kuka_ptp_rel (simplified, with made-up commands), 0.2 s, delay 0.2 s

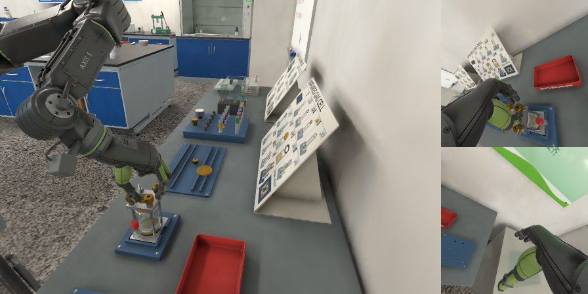R joints 117 37 -76 95 82 -98 56, 501 -150 423, 0 0 -100, 100 0 0, 96, tips 15 -12 123, 21 106 124, 4 106 125, -13 107 122, -28 104 102. L joints 114 35 -127 113 67 -89 122, 484 243 141, -3 13 -99, -68 -73 -8, 25, tips 14 -27 125, 24 -66 125, 6 -67 125, -10 -40 66, -22 -39 60. Torso joints 452. Base. Camera 787 -55 467, -38 79 -48, 90 44 1

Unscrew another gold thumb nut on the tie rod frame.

R: PTP_REL {A1 -0.01, A2 -0.01, A3 -0.01, A4 -0.05, A5 -0.01, A6 0.02, A7 -0.04}
L: PTP_REL {A1 1.73, A2 10.12, A3 -1.78, A4 1.93, A5 -3.56, A6 18.40, A7 -23.85}
L: GRIP(24.1)
